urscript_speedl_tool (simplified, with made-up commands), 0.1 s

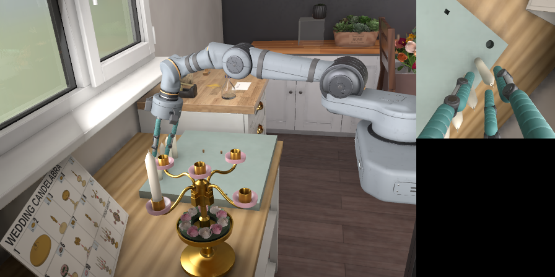R -212 600 1183, -27 96 -2, -43 -14 -89, 40. Camera 746, -3 43 90, 100 7 0

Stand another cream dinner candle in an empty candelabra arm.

speedl(in_tool([0.018, -0.011, 0.069, 0.00, 0.00, 0.00]), a=5)
rq_move(175)
